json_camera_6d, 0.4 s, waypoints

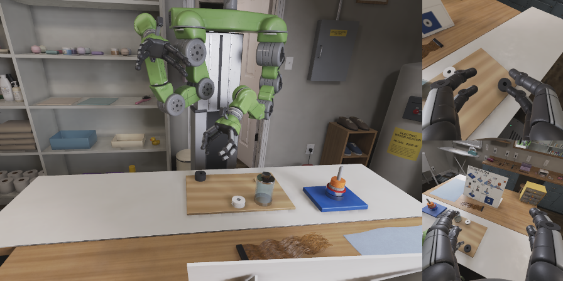R -144 -229 705, 36 73 -58, -86 2 -51, 126, tips 18 -74 147, 18 74 147, -18 74 147, -18 -74 147. L 10 39 820, -47 82 -31, -80 -25 55, 56, tips 18 36 146, 18 -36 146, -18 -36 146, -18 35 146. Base. Camera 468, 3 -93 -38
{"right": {"position": [-0.144, -0.229, 0.705], "rotation": [0.364, -0.679, -0.638, -0.860, 0.017, -0.509], "gripper": 0.126, "thumb": [0.018, -0.074, 0.147], "index": [0.018, 0.074, 0.147], "middle": [-0.018, 0.074, 0.147], "ring": [-0.018, -0.074, 0.147]}, "left": {"position": [0.010, 0.039, 0.820], "rotation": [-0.379, -0.509, -0.773, -0.796, -0.246, 0.553], "gripper": 0.056, "thumb": [0.018, 0.036, 0.146], "index": [0.018, -0.036, 0.146], "middle": [-0.018, -0.036, 0.146], "ring": [-0.018, 0.035, 0.146]}, "base": [0.000, 0.000, 0.000]}

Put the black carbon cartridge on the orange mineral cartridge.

{"right": {"position": [-0.144, -0.229, 0.704], "rotation": [0.364, -0.679, -0.637, -0.860, 0.017, -0.510], "gripper": 0.126, "thumb": [0.018, -0.074, 0.147], "index": [0.018, 0.074, 0.147], "middle": [-0.018, 0.074, 0.147], "ring": [-0.018, -0.074, 0.147]}, "left": {"position": [-0.031, 0.066, 0.846], "rotation": [-0.414, -0.516, -0.750, -0.750, -0.275, 0.602], "gripper": 0.056, "thumb": [0.018, 0.036, 0.146], "index": [0.018, -0.036, 0.146], "middle": [-0.018, -0.036, 0.146], "ring": [-0.018, 0.036, 0.146]}, "base": [0.000, 0.000, 0.000]}
